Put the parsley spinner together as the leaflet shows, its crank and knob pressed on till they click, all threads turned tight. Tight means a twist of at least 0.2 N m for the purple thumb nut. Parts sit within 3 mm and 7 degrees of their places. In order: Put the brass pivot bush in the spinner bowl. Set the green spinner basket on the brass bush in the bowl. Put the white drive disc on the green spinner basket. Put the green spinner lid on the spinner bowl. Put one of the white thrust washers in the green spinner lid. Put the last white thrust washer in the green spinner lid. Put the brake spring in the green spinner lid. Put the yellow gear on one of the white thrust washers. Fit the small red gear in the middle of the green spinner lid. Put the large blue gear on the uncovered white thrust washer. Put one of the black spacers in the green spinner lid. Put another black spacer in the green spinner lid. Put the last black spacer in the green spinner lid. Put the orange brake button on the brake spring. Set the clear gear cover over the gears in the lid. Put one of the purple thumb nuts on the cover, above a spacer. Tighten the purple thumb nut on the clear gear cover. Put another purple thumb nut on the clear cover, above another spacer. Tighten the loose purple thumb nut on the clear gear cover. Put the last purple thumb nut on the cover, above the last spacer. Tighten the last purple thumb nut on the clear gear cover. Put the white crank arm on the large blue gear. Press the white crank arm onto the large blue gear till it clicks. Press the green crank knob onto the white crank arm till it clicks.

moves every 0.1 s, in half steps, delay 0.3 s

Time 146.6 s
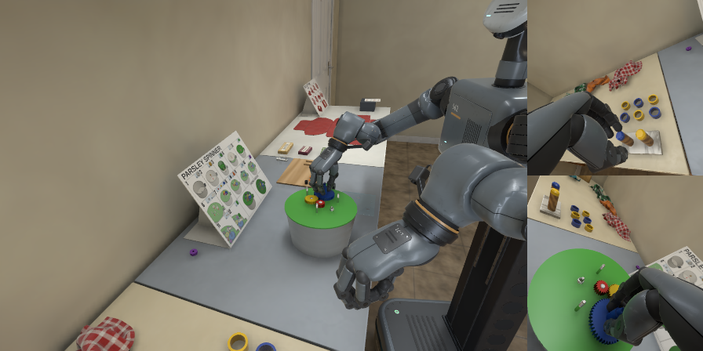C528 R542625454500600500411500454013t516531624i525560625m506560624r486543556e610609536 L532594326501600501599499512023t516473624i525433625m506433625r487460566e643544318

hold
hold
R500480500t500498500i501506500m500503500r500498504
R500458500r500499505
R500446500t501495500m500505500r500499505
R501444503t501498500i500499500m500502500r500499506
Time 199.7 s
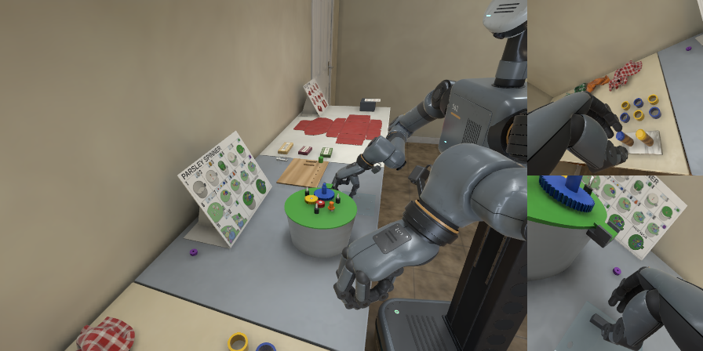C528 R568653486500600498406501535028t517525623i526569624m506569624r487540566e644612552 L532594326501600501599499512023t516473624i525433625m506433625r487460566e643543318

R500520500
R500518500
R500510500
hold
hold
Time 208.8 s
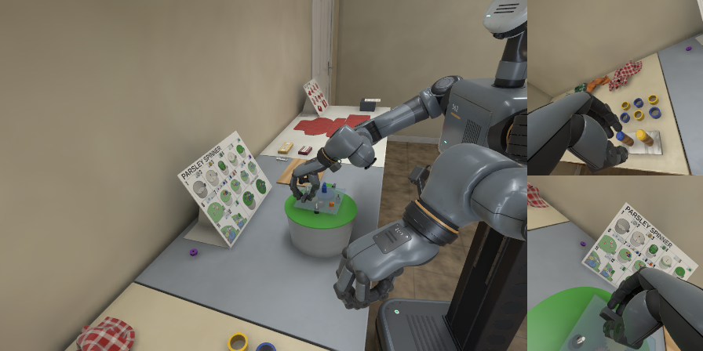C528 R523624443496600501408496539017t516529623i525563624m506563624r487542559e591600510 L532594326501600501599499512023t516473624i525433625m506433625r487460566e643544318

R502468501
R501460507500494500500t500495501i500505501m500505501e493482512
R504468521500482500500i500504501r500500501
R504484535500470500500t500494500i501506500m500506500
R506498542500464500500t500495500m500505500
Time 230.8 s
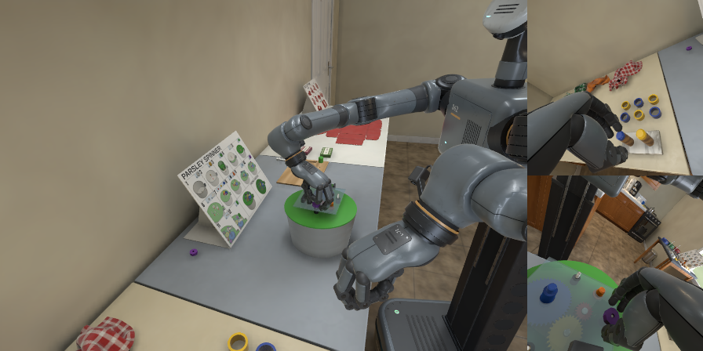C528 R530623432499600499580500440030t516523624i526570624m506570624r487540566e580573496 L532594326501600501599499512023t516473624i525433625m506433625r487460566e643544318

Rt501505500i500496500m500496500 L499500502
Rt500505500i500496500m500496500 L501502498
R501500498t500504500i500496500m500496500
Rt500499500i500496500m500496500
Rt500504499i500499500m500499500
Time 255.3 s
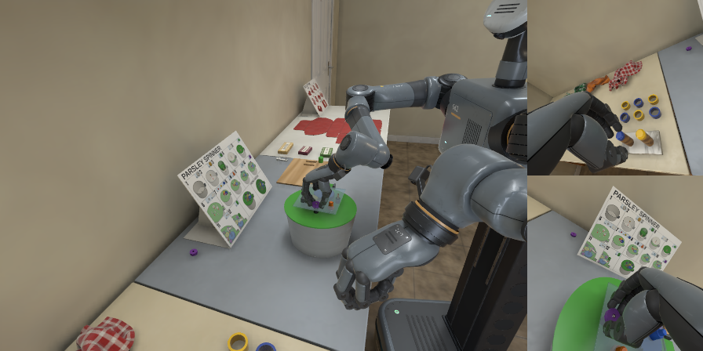C528 R530624433500600499421501561017t516529623i525563624m506563624r486543557e580566504 L532594326501600501599499512023t516473624i525433625m506433625r487460566e643544318

R501502498t500498499i500505500m500505500r500500502 L501500498
Rt500498499r500499505
Rt500498500m500503501r500499505
Rr500499506
Rt500500501i500501500r500499505
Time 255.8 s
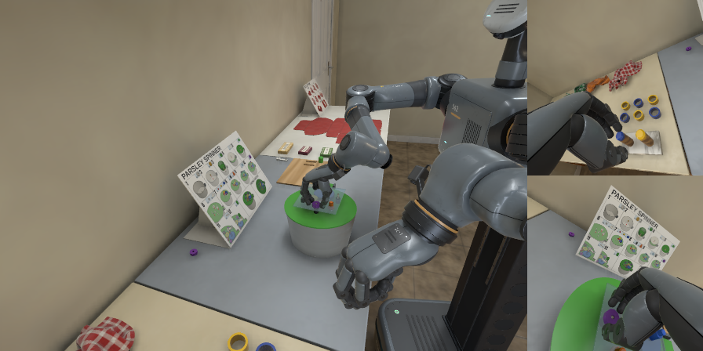C528 R530624433500600499422500562027t517525623i525568624m506568624r487542558e580566504 L532594326501600501599499512023t516473624i525433625m506433625r487460566e643544318

Rm500501500
Rm500501500r500500502
hold
Rm500502501
R499500502500496500500
R499500502500476500500
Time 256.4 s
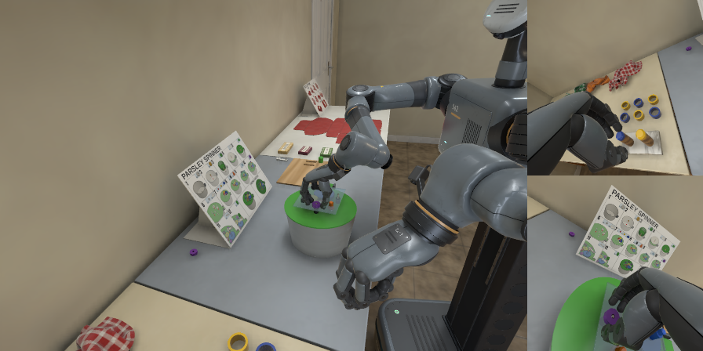C528 R530624433500600499422500562030t516524624i526570624m506569624r487540566e580566504 L532594326501600501599499512023t516473624i525433625m506433625r487460566e643544318

R497500501500452500500
R498500499500426500500e510482561
R499502502501410498500
R499502502499402497500m500504501
R499502502498402499500m500501500e525492577 L498500504
R502500501498406499500m500499499 L502500501
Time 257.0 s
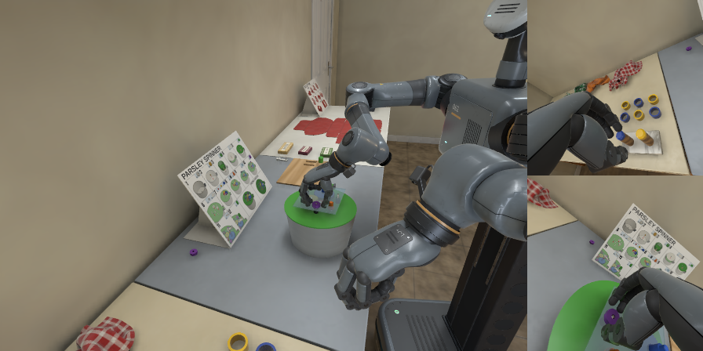C528 R531624433500600500406500533029t516524624i526570624m506568624r487540566e581564512 L532594326501600501599499512023t516473624i525433625m506433625r487460566e643544318

R503498499500410500500 L503500499
R503498499500418500500m500499500e515478531
R500500500498428499500
R497500501498438499500
R500498500498444499500
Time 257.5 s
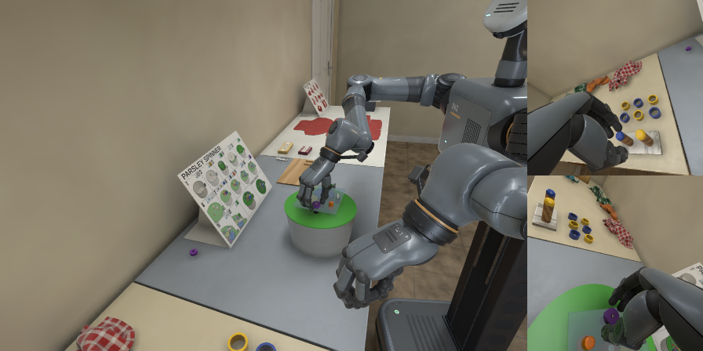C528 R531624433501600501415501448030t516524624i526570624m506570624r487540566e587561528 L532594326501600501599499512023t516473624i525433625m506433625r487460566e643544318

R502498501500446500500
R502500501500446500500
R500500500500444500500
R500500500500440500500
R500500500500434500500
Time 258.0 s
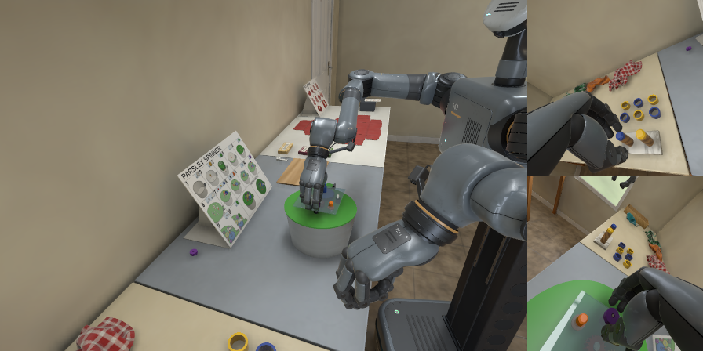C528 R531624433500600500453500412030t516524624i526570624m506570625r487540566e587557529 L532594326501600501599499512023t516473624i525433625m506433625r487460566e643543318

R500500500501430498500
R502500501501434498500
R502498501500444500500
R500500500500468500500
R500500500
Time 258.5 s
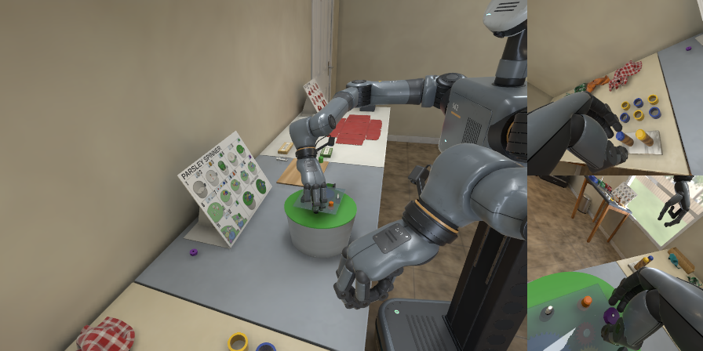C528 R530624433500600500514500401030t516524624i526570624m506570625r487540566e584565521 L532594326501600501599499512023t516473624i525433625m506433625r487460566e643543318

hold
Rt500504500i500498500m500497500
Rt500510500i499492500m500491500
Rt500511500i499489500m500489500
Rt500500499i499493500m500494499
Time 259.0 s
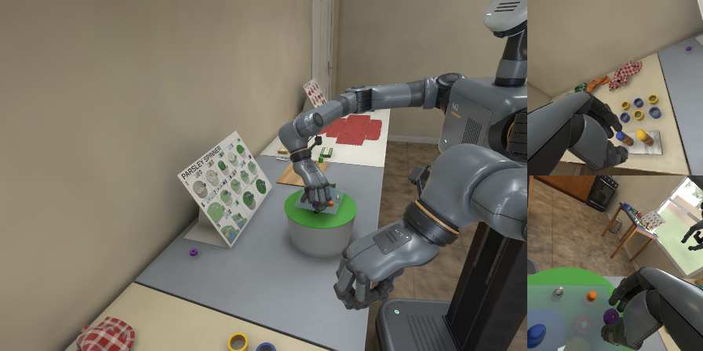C528 R531624433500600500539500408030t516524624i526570624m506570625r487540566e582568514 L532594326501600501599499512023t516473624i525433625m506433625r487460566e643543318

Rt500504499i500500499m500498499
Rt502521493i500493497m500492496r500500499
Rt504537485i499486495m500485493r500500497
Rt507547475i498479491m500478488
R500498500500504500500i498478491m500477488r500500497
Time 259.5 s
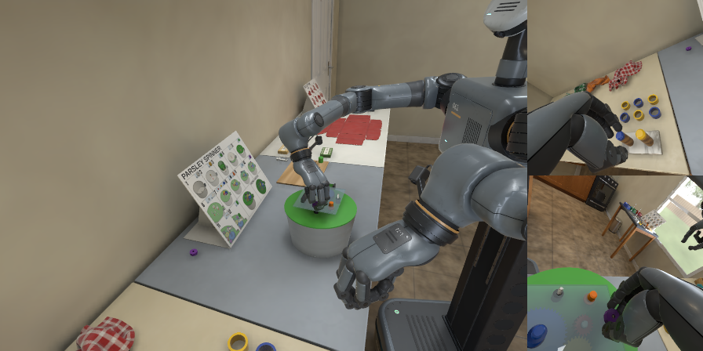C528 R531624433500600500539500408020t516527624i525563625m506563625r487540566e582568514 L532594326501600501599499512023t516473624i525433625m506433625r487460566e643543318

R500498500500524500500t506544476r500500497e504488521
R500498500502548501500r500500497
R500498500501566503500t507542478i498480492m500478488r500500497
R498498499499574502500t508540480i498481493m500478489r500500497e519466552
R497498501498572499500t508538482i499483494m500480490
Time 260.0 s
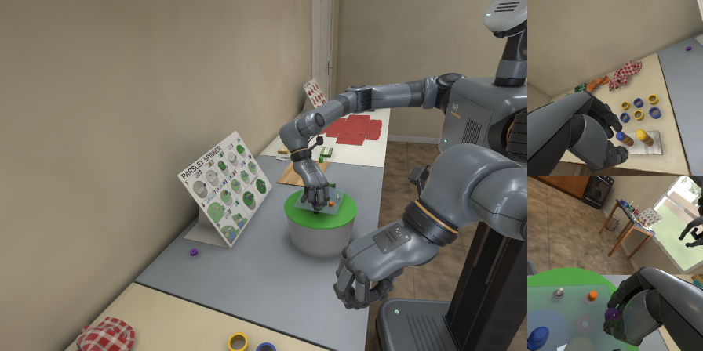C528 R531624433500600500532500405015t516531623i525562624m506563625r487540562e582567516 L532594326501600501599499512023t516473624i525433625m506433625r487460566e643543318

R496500500500566500500t508536483i499484494r500501498e515454526
R496500500500560500500t508535484m500481491
R496498500500556500500t507534485i499485494m500482491r500501499
R496498500500558500500t506533486m500483492r500501499
R497498501499560502500i499486495r500501499
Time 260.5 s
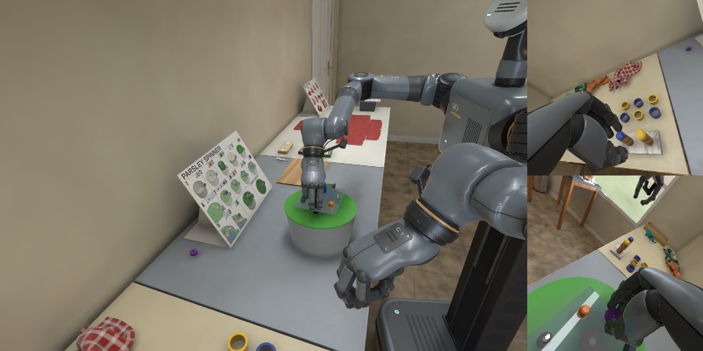C528 R531624433500600500470501405015t515531623i525562624m506563625r487541558e587557528 L532594326501600501599499512023t516473624i525433625m506433625r487460566e643544318

R497500503499568502500t506533486r500501499
R497500503500578500500
R495500502500590500500
R495500502500600500500e477512453 L497500501
R496500505500604500500t508534485i499485494
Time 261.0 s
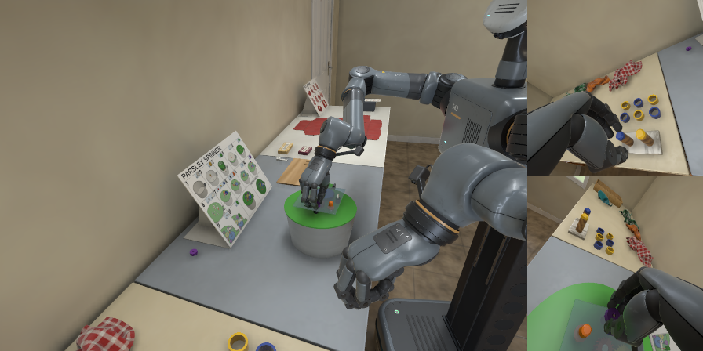C528 R531624433501600500424501435015t515531624i525562624m506563625r486542557e587555529 L532594326501600501599499512023t516473624i525433625m506433625r487460566e643544318

R496500505500608500500e474510421
R498500504500608500500
R500500504502604501500m500482491e483516410
R502500505503590499500t512534485m500481491e486510422
R504500506501570498500t513535484m500480490e495490437 Le500500500
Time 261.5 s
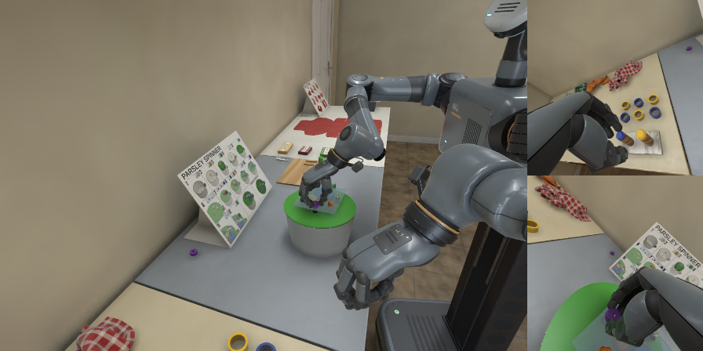C528 R530624433501600499402501521015t513531623i525562624m506563625r486543556e582559515 L532594326501600501599499512023t516473624i525433625m506433625r487460566e643544318

R505500504500540500500t514535484
R507498503t515535484i499486495
hold
Rt515536483m500478489
R507500499 L504498500
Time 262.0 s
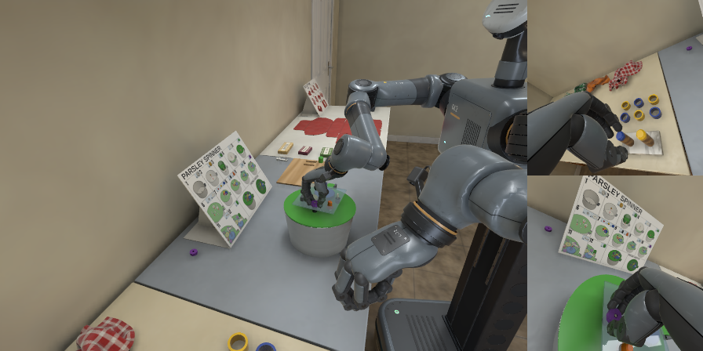C528 R529624433500600499440501580014t511532623i525561624m506564625r486543556e579560497 L531594326501600501599498512023t516473624i525433625m506433625r487460566e643544318

hold
Rt511527489i499488496m500483492
Rt504510498i500496499m500494498
Rt500499500i500501500m500499500
Rt500498500i500501500m500501500
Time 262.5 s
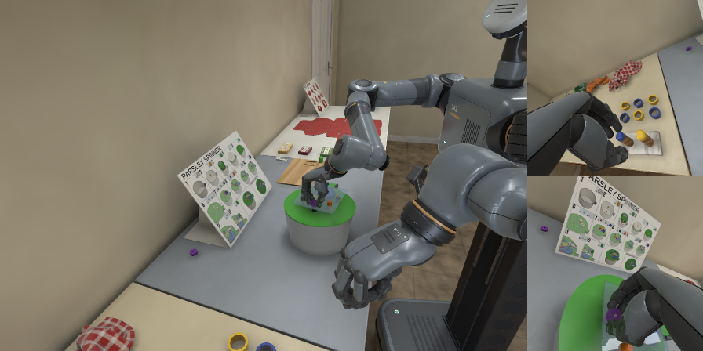C528 R529624434500600499440500580014t513532623i525562624m506565625r486543556e579560497 L532594326501600501599498512023t516473624i525433625m506433625r487460566e643544318

Rt500498500i500501500
R507500499t500498500i500501500m500500499
Rt501493500i500505500m500503499r500499502
Rt503493500i501507499m500503498r500499505
Rt503495500i501507499r500498506
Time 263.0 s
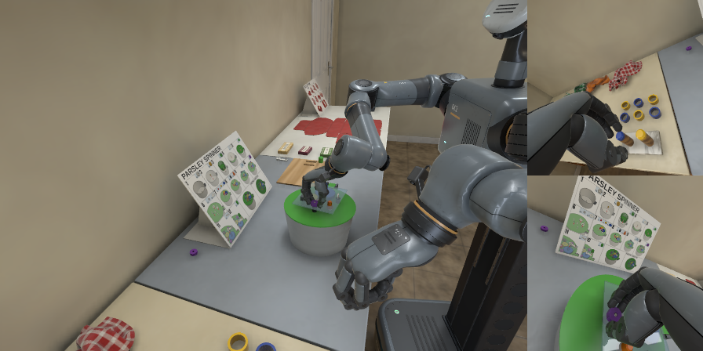C528 R529624433500600499441501581020t512530623i525565625m506569626r486543556e579560497 L532594326501600501599498512023t516473624i525433625m506433625r487460566e643544318

Rt503498501i501505500r500498506 L501498503
Ri500501500m500498500r500499505 L499500502
Rt501500500i500497500r500500504 L500500500
hold
Ri500497501
